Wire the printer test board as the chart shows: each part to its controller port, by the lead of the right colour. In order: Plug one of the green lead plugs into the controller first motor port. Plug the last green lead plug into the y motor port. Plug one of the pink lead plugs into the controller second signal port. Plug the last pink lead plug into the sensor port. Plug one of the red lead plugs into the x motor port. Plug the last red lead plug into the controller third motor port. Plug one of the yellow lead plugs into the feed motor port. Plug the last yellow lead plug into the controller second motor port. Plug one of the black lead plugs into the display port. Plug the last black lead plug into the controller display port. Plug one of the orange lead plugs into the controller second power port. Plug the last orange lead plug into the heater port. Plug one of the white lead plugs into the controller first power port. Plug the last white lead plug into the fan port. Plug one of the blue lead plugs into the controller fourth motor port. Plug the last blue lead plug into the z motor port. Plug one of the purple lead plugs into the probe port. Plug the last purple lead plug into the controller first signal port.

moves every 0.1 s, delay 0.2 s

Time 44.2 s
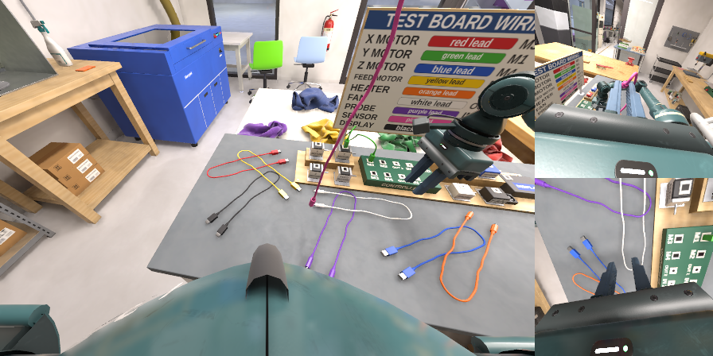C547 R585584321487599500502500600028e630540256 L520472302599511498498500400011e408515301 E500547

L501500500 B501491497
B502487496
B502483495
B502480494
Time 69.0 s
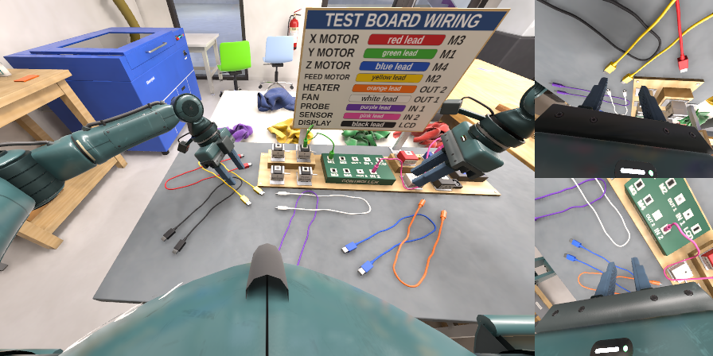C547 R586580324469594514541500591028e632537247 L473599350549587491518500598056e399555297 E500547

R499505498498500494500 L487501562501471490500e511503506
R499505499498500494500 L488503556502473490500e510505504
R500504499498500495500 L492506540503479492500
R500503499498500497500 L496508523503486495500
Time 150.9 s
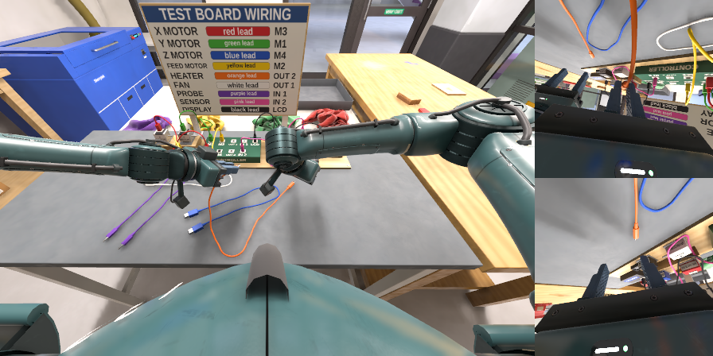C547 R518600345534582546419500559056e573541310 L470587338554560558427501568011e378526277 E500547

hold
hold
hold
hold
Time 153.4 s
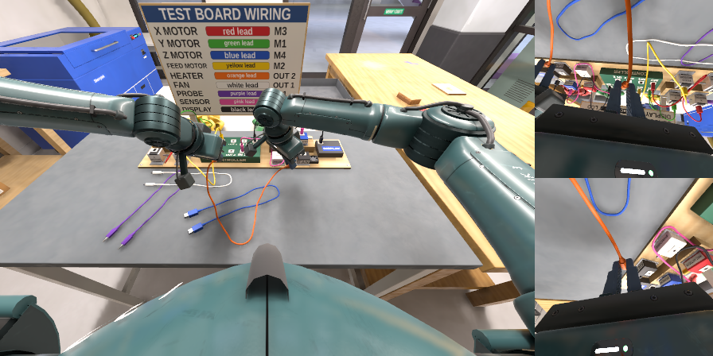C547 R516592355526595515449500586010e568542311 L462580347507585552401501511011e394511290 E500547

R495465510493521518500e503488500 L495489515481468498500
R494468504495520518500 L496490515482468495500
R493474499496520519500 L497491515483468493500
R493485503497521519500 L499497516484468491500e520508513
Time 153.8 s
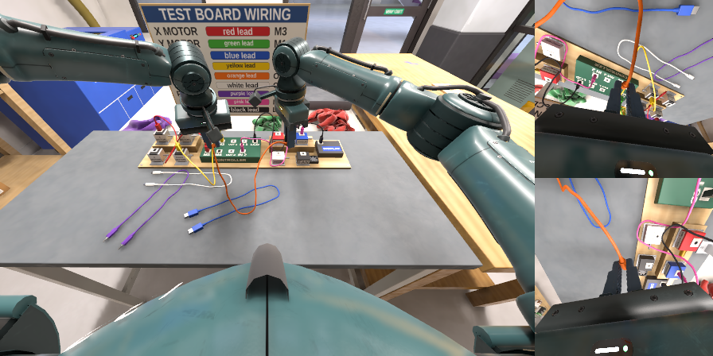C547 R513578359500600500478500597010e569538310 L460575353491597524407501463011e406509297 E500547

R494494512499521519500 L501503517486468489500e518511513
R494500526500520520500 L501507518487468488500e513517512
R494502537502520520500 L502509519489468486500e509520511
R495503542504521519500 L502510521491468484500e505520508
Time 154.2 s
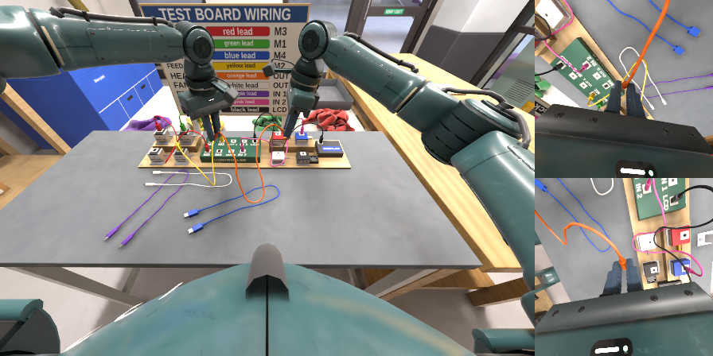C547 R510573364471596502509500600010e575542309 L461575360502600498435500424011e414514303 E500547

R496502543506521519500 L504509521493468483500
R496501544508521518500 L504508522495468482500
R497503543509521518500 L503509523497468481500
R497508539510520517500 L503514523499468481500e483518496
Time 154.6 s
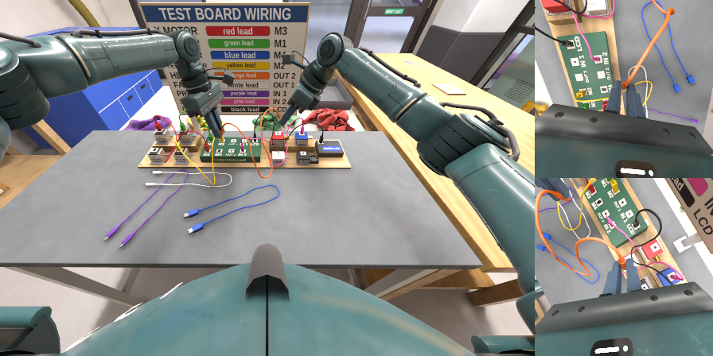C547 R509574383448583522540500592010e575548308 L463579370530595494479501402011e414523306 E500547

R498515534511520516500 L503519522501469482500e480517494
R499523525511518513500 L503525519503473484500e480519494
R500529516509514510500 L502529514504479487500e483521495
R500528509506508506500e504519493 L501527508503488493500e491517496
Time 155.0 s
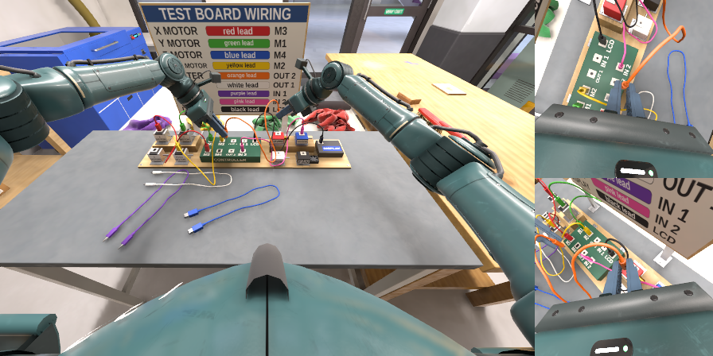C547 R508580398441564549564501576010e577558306 L464587380553584514525500403011e406532303 E500547

R500521504503503502500 L501520503501495497500e498511500
R500511501 L501512501
R499507499500500500500 L500506500
R499503500 L500503500
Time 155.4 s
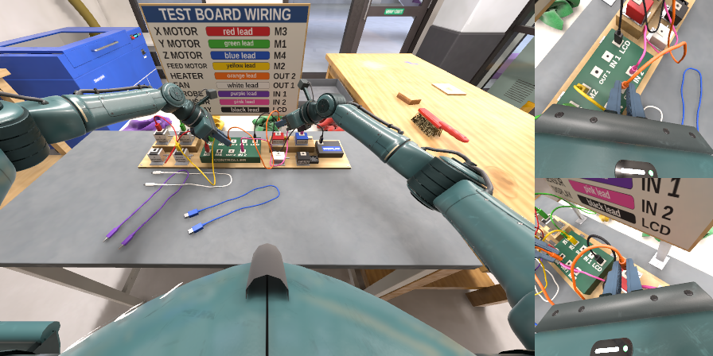C547 R508590400441558557570500571010e578564304 L464596382557579522537500407011e404537303 E500547

R500502500 L500502500
R500501500
R500501500 L500501500
R500501500
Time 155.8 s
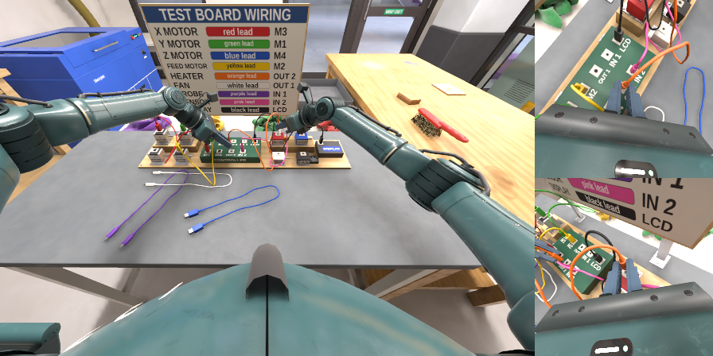C547 R508591400441557557570500571010e578565303 L464598382556580522536500407011e404538303 E500547

hold
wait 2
L500501500
L500504500
L500507500
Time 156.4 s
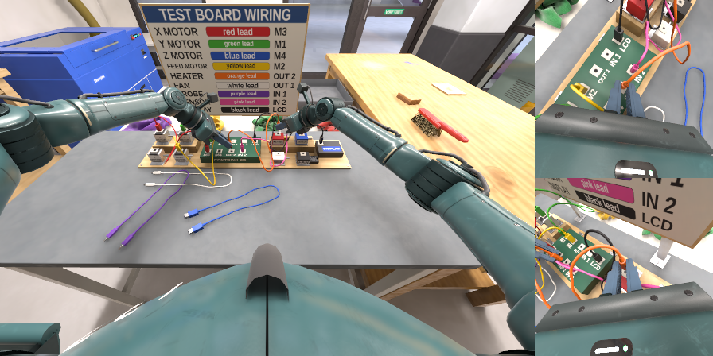C547 R508591400441558557570500571010e578565303 L464598382556580522536500407011e405538303 E500547

L500509500
L500511500
L500514500
L500518500
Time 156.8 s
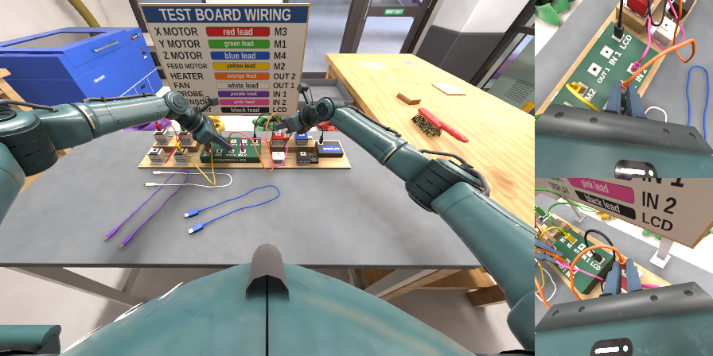C547 R508591400441557557570500571010e578565304 L464601382557579522536500407011e405540303 E500547

L500521500
L500523500
L500520499
L500521499
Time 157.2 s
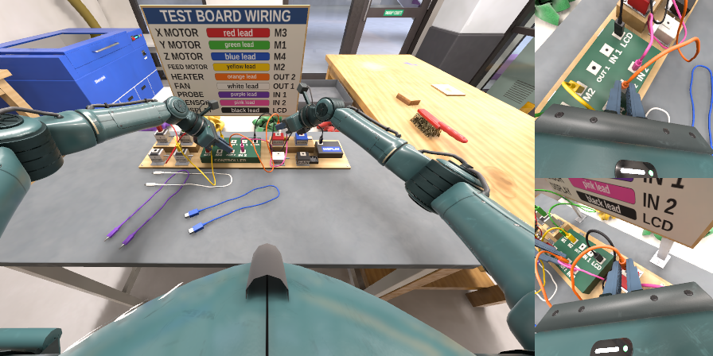C547 R508591401441557557570500571010e578565304 L464603383558578523536501407011e405543304 E500547

hold
hold
R500504502
R499506502
R500509502
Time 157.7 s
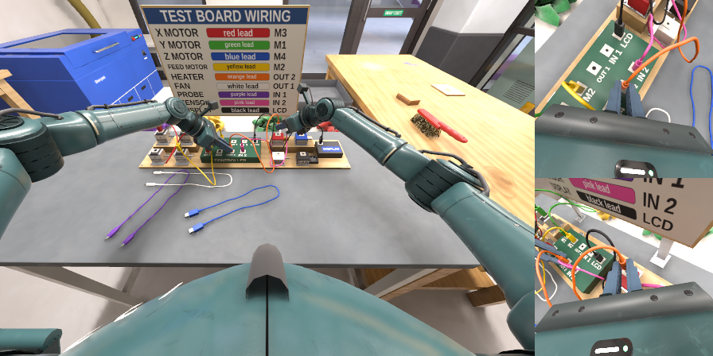C547 R508591401441557557570500572010e578565304 L464603383558578524536501407011e405543304 E500547

R500512502
R500514503
R499515503
R499519503
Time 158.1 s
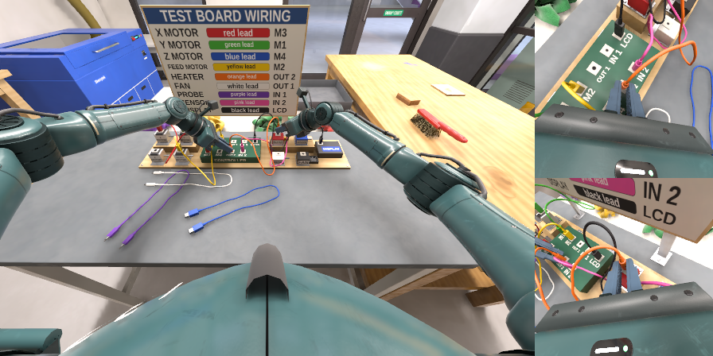C547 R508594401441557557570500572010e577567304 L464603383558578524537501407011e405543304 E500547

R499523503
R499525503
R499525503
R500523503
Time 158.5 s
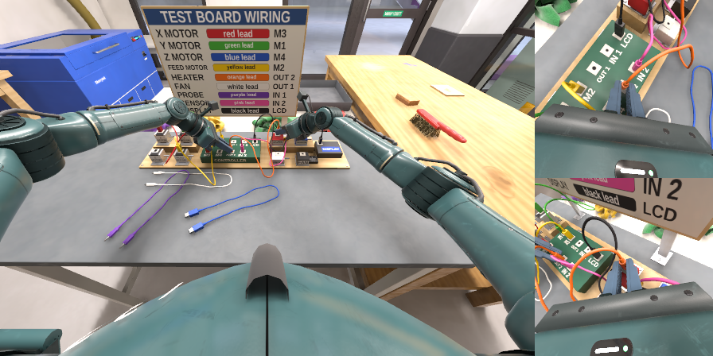C547 R508596401440555559570499572010e577569304 L464603384558578524537501407011e405543305 E500547

hold
hold
R500519501 L499516499
R500515500496500497518 L499512500497500503517
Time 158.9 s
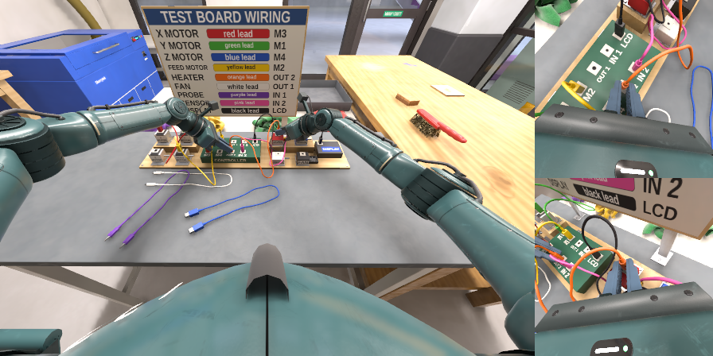C547 R508596401440554559570499572010e577569304 L464603384558578524537501407011e405543305 E500547

R501514500 L499511500
R500510501
L501505500499501501500
R503507503 L501504498
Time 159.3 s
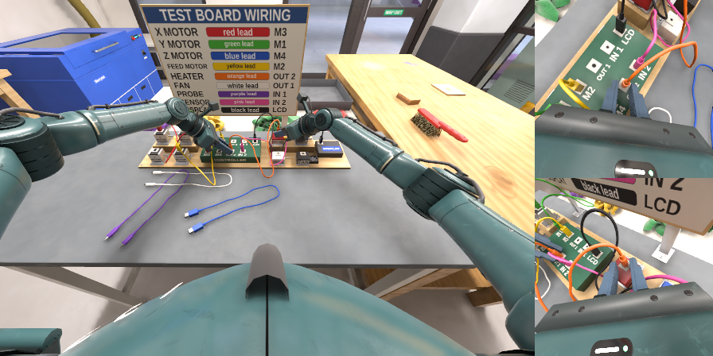C547 R508597399441557557570500572027e578569302 L464604383556579523537501407027e405543304 E500547

R506500499 L498496497498501500500
R511490495499501500500 L493485496
R514473490499501500500 L489467497
R513460487499502499500 L488457495e488477493
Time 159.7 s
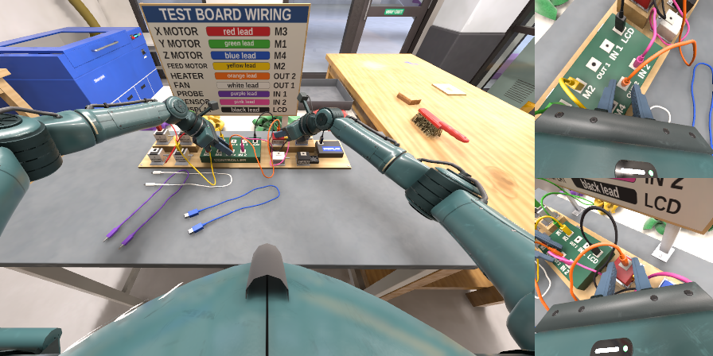C547 R510596397441558557570501571028e581568301 L462601381557580521537499407028e404541302 E500547

R510460486496508496500 L489456495499500501500e490474492
R508466484492515493500 L492462493499500502500e492476493
R505479476488522490500 L493474488499500503500
R503490468485528489500 L493486483498500503500
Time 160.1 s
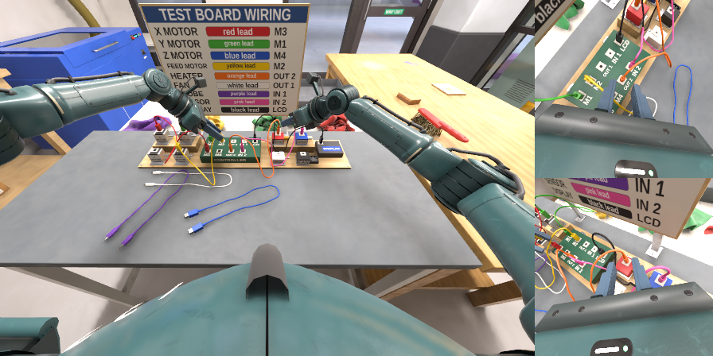C547 R515579391452564560578501562028e588559301 L458583379556580521536499407028e399530299 E500547

R501497462482531490500 L494495480498500503500
R501500459481532492500 L494498478499500504500
R499502456480532494500 L494499477498500504500
R497503456480531497500e475491510 L493499478498500503500
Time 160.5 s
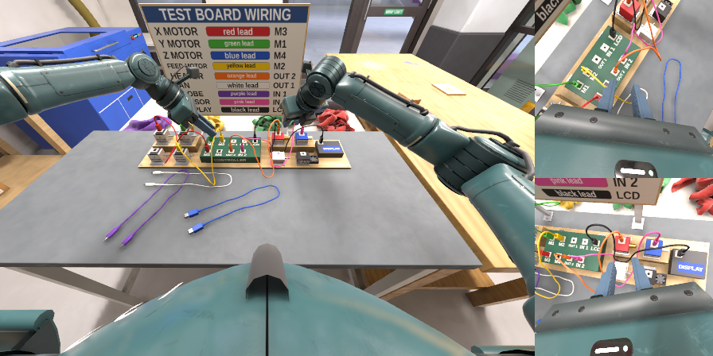C547 R516576375488583555597499522028e583552305 L455579370551584519537499407028e393526294 E500547

R494506456480531499500e475491509 L492500480498500503500
R491509456479532501500e481485507 L490501480498500504500
R488511456480532504500e489480505 L487501482499501504500
R487512457481532507500e498481502 L485503483499501504500
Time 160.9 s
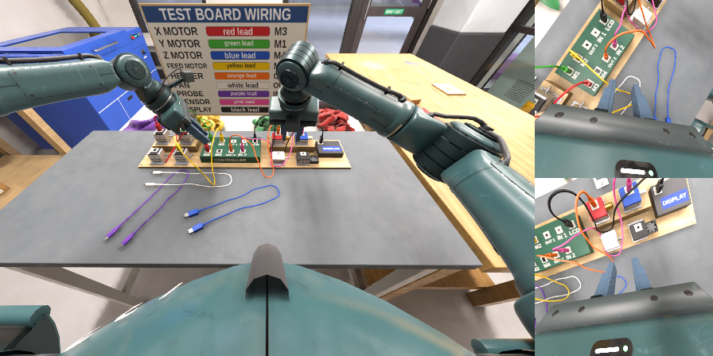C547 R514578356510596528597497475028e574547309 L452579361546587517537499407028e387523288 E500547

R485512457482531509500e504482500 L484503483498500504500
R485511459483530510500e509491498 L485503483498500503500
R487508467487526510500e511502497 L487502487499500503500
R490506477491519508500 L491502491499500502500
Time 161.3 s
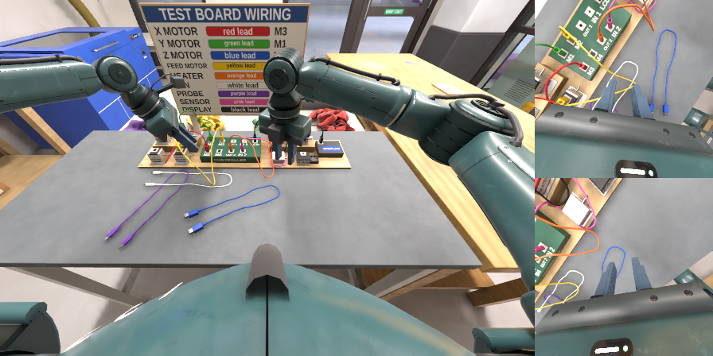C547 R508583338504600499576496435028e574540309 L445580353542590515537499407028e382523282 E500547

R494504488495510505500 L495501495
hold
hold
R500500500
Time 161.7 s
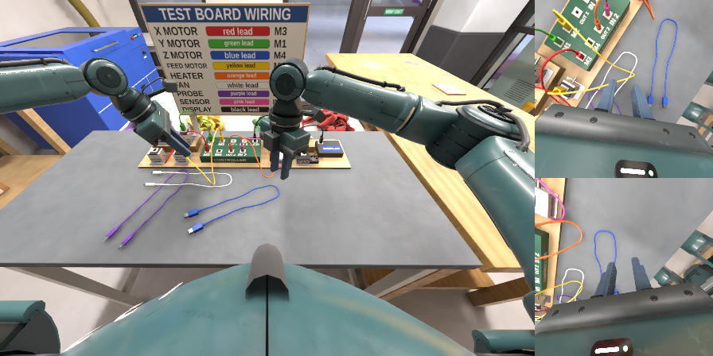C547 R505584332495599491563496423028e577542308 L442580351540590515537499407028e380523280 E500547

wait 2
B502502503
B508508512
B516516525
B522523537
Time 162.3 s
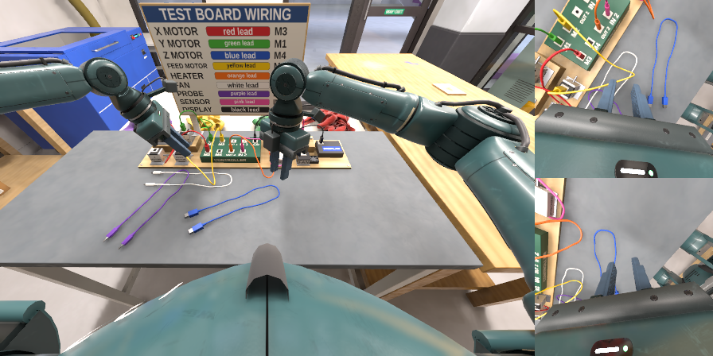C547 R505584332495599491564496423028e575542310 L442580351540591515537499407028e379523280 E500547

B527528545
B530532550
B530533551
B528530548
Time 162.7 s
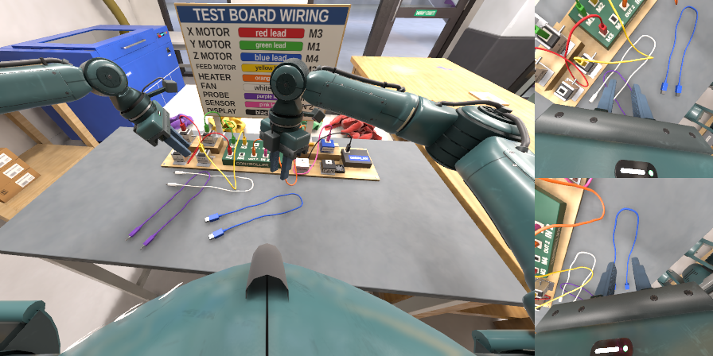C547 R505584332495599491564496423028e573542312 L442580351540590515537499407028e377523280 E500547

B525526542
B519520532
B512512520
L501499499500500501500
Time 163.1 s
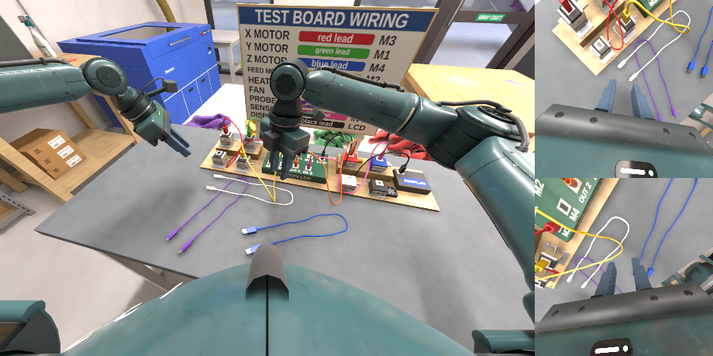C547 R505584332495599490564496423028e575542310 L442580351540590514537498407028e379523280 E500547

L502499499
hold
hold
hold
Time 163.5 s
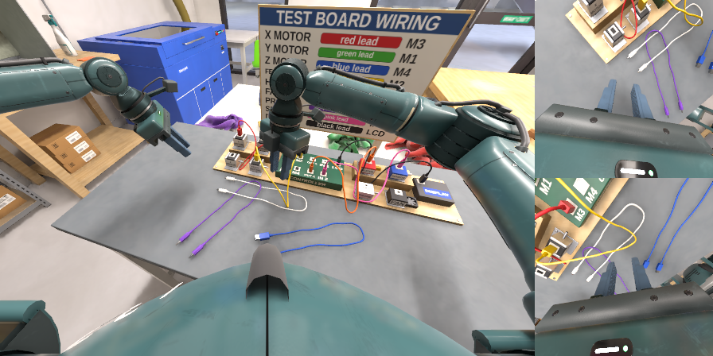C547 R505584332495599491564496423028e577542309 L442580351540591514537499407028e380523281 E500547

hold
hold
R503500499501500501500 L500501499499502505500
R506500498503500502500 L500503498497506512500
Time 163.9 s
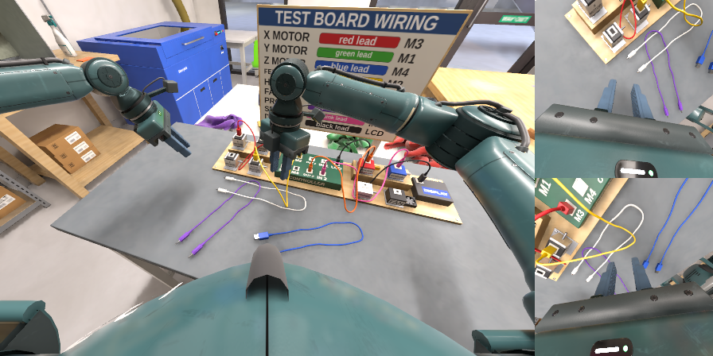C547 R505584332495599491564496423028e577542309 L442580351540591514537499407028e380522281 E500547

R511500497503500501500 L501505497494510521500
R516500495502500500500 L500507496493514529500
R519500494 L499506496493516534500e545476530
R519500494501500499500 L499504496494516535500
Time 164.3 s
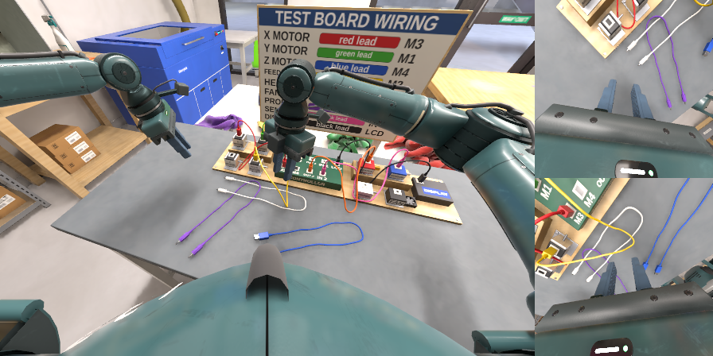C547 R509584331493600494564500423028e583543307 L442582350518598505526500403028e390517289 E500547

R515499495 L499502497497514530500
R510499496 L499502499499510521500
R505500497 L499501500500505511500
L500501500
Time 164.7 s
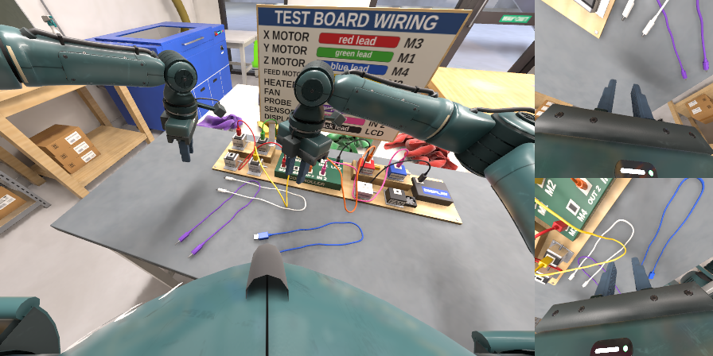C547 R516584329494600495564500423028e589543304 L442584348472596499504500400028e407510299 E500547

hold
hold
hold
hold
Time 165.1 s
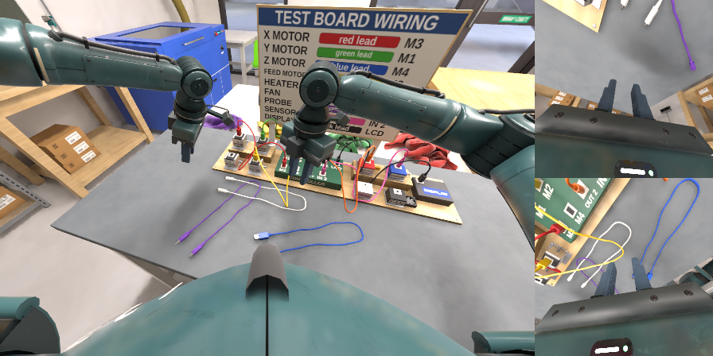C547 R517584328494600495564500423028e589543304 L442584348466594500501500400028e409510299 E500547

hold
L501500499
hold
L500500500
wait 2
B500500502
B500502507
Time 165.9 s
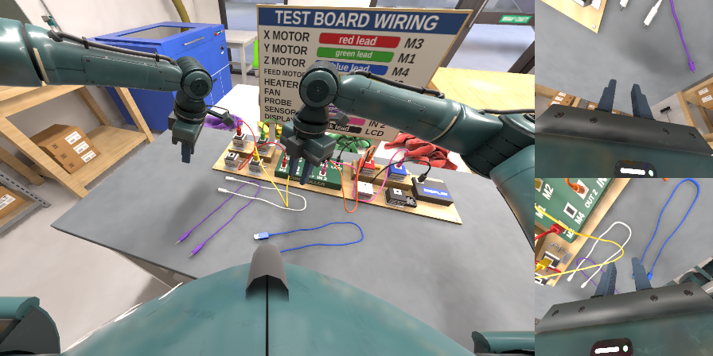C547 R517584328494600495564500423028e589543304 L442584348466594500501500400028e409510299 E500547

B500503509
hold
hold
L502500500
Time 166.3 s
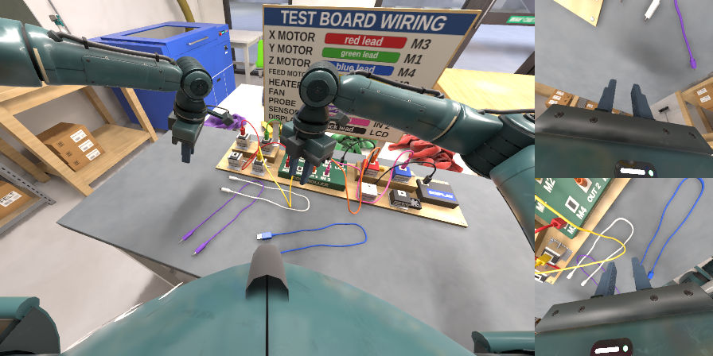C547 R517584328494600495564500423028e590543304 L442584348467594500501500400028e409510299 E500547

hold
hold
hold
hold
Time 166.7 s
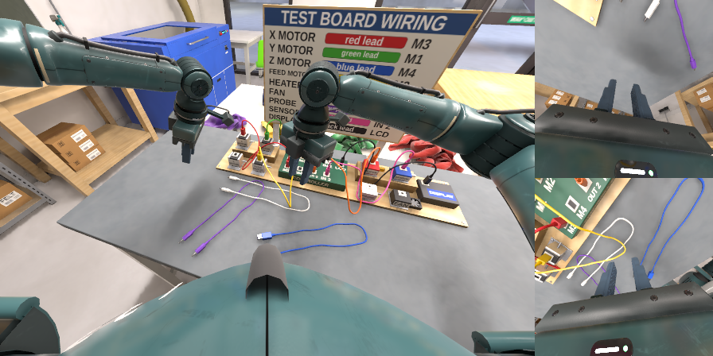C547 R517584328494600495564500423028e589543304 L442584348466594500501500400028e409510299 E500547

R509500497 L504502499500501503500
R521500493 L508505497500503506528
R540500487 L516509495500505511500
R555499482501500499500 L522512493501507515500
R563499479 L526513492501509518500
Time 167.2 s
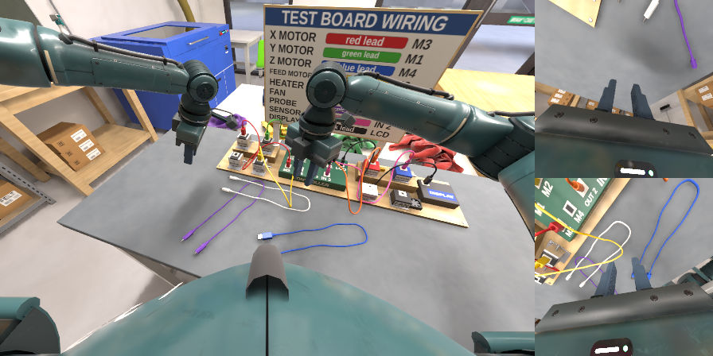C547 R526584325494600495564500423028e598543299 L446586347458591501497500400038e415510302 E500547

R566499478 L527513492502509519500
R566499478500500499500 L527514493503509519500e553508510
R566499479 L527514493503509518500e554511507
R566499479500500499500 L526515493504509518500
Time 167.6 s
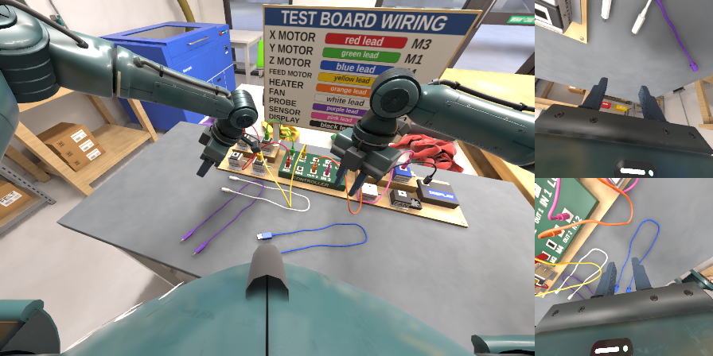C547 R551584317495600497564501423028e620543277 L455591344437577509486500401056e436513308 E500547

R563499479500500499500 L523516494504508517500
R552499482 L516515496504507513500
R537499488500500499500 L508512498503505508500
R519500494 L502508500
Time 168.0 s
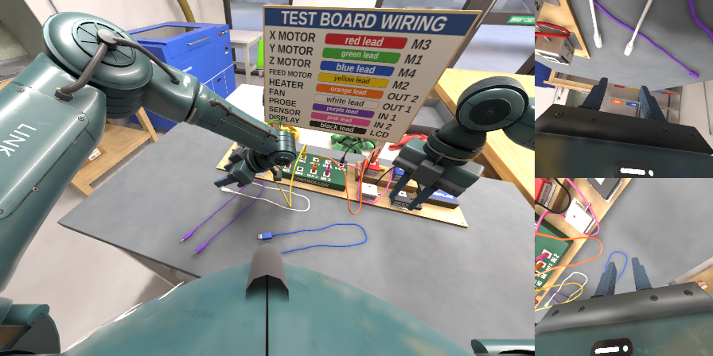C547 R579584308496600498563501423028e631540251 L466598341421557522473500404056e456522309 E500547

hold
L500500501500500500500
L500500500
L500501500500500500472
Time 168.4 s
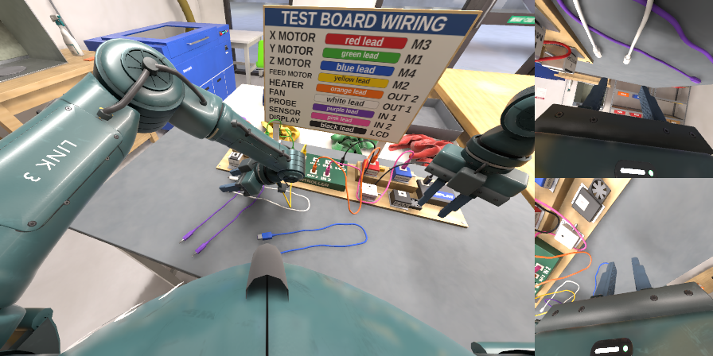C547 R586584305497600498564500423028e632539246 L467601341419553525470500405056e458524308 E500547

L497507501e496507502
L495514503e491515504
L493523503499499500500e493521504
L492528504
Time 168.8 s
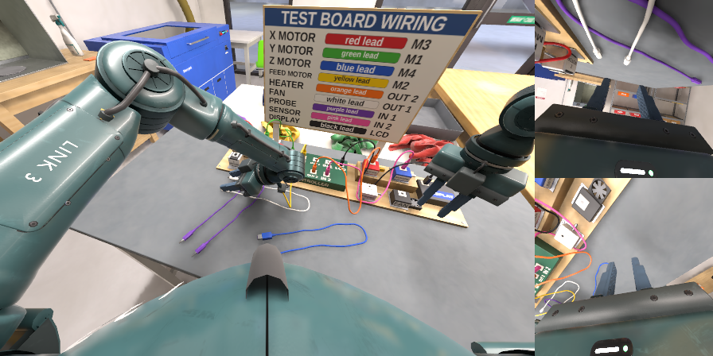C547 R586584305497600498564500423028e632539246 L466603342419553526470500405039e457527309 E500547

L495523503
L498514501500500500472e498513501
L500507500e497509501
L500503500
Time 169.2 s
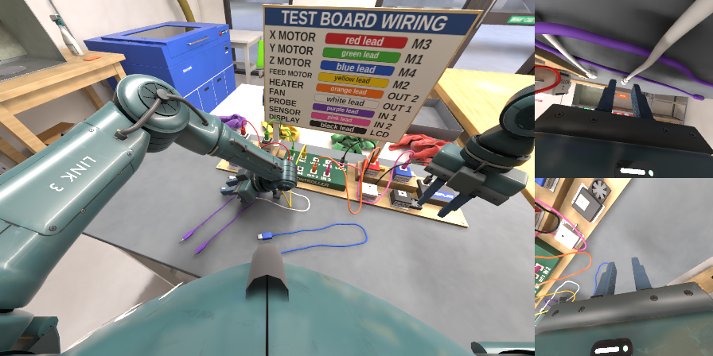C547 R586583305497600498563500423028e632539246 L464613343419553524471499404028e456535310 E500547

hold
hold
hold
hold
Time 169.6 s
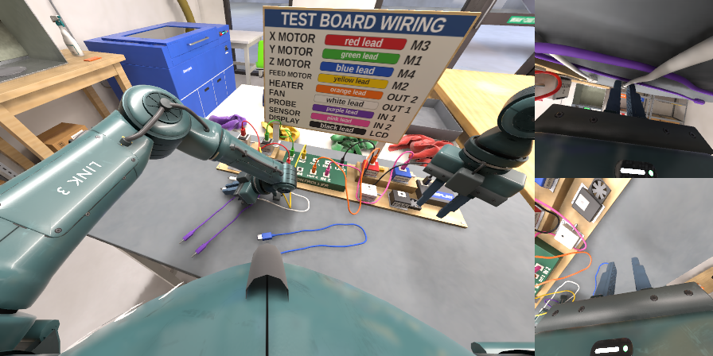C547 R586584306497600498563500423028e632539246 L464614344418552525471500404011e456537310 E500547

hold
L499495498499499498500
L500485497498499496500
L507469498497499491500
R501499500 L517458498496500485500
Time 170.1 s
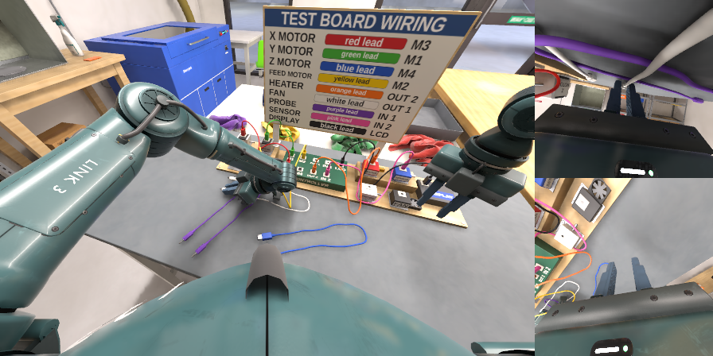C547 R586584305497600497563500423028e632539246 L464611343420555523472500404011e454534310 E500547

L527453497494500480500
R500500500 L534453496492500476500e478465493
L538452496491501474500
L540451495492501474500
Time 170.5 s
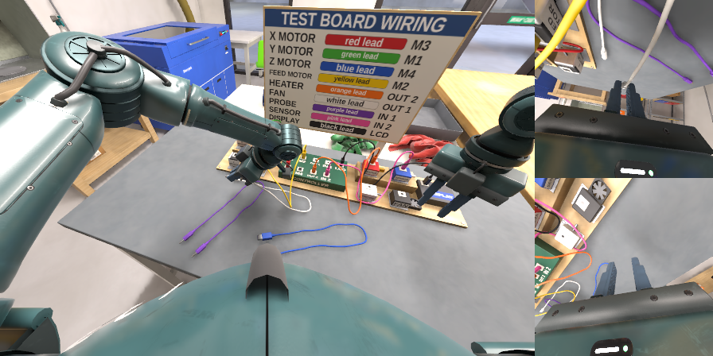C547 R586584305497600497563500423028e632539246 L477588341444581517471500404011e444518309 E500547

R500500500501500499500 L540451496492500473500
L539451496491500473500
L539450495491501474500e492491496
L539449495491501474500e496491496
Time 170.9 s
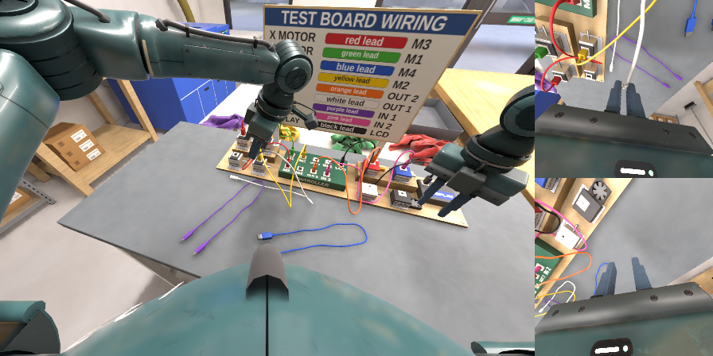C547 R586583305498600498563500423028e632539246 L493569339476597507470500405011e437511307 E500547

L537447495491500474500e497494497
L532445496491500473500e495497498
L524442497491500473500e494498499
L518438498491500473500e494498499
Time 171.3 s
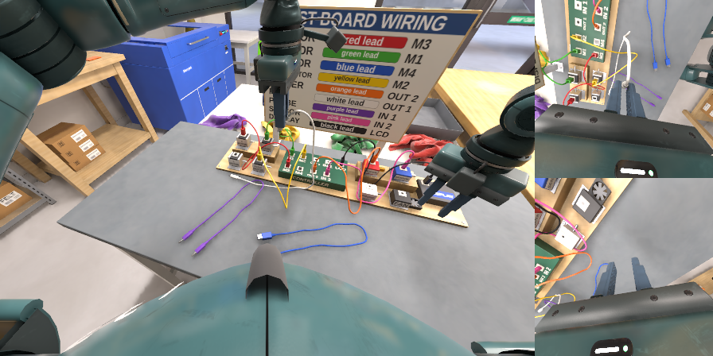C547 R586583305498600498563500423028e632539246 L509545337516598494468500405011e435508305 E500547

L514436498491501474500e496497498
L513435498491501474500e499497498
L513435498491501474500e504497499
L513435497490501473500e505497499
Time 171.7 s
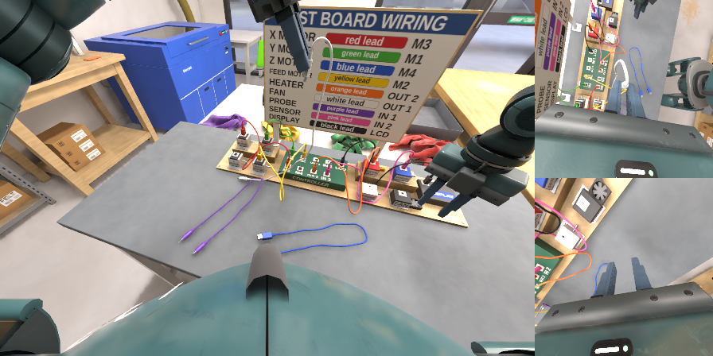C547 R586583305498600498563500423028e632539246 L515517336553582481467500406011e434506305 E500547

R500500500500500499500 L511437494490500473500
L508441488490500474500
L501450474490501474500
L493460461491501474500e464532507
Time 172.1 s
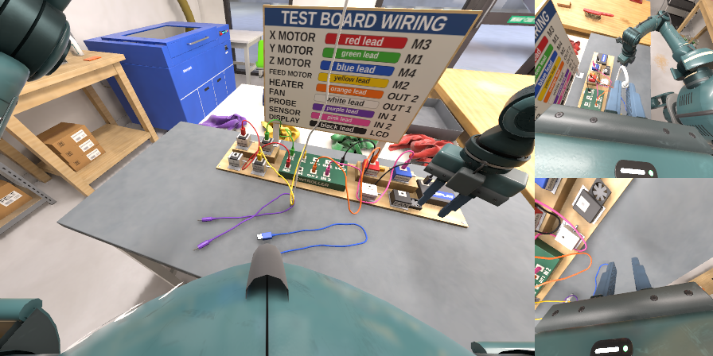C547 R586584305499600498563500423028e632539246 L520489332580551470466500406011e435506305 E500547

L489472461492500478500e468537507
L490482469494501484500e481530505
L496492483497501492500
L500499494
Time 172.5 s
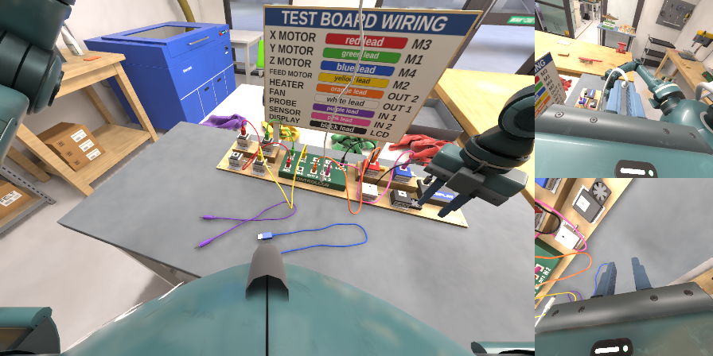C547 R586583305499600498563500423028e632539246 L516475316592518465465500406011e422519307 E500547

L500501499
hold
hold
hold
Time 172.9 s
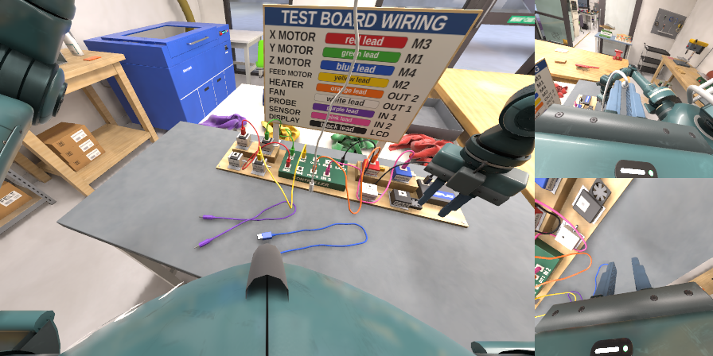C547 R586583305499600498563500423028e632539246 L516475316592518465464500407011e421520307 E500547

hold
hold
B499498494
B497493479
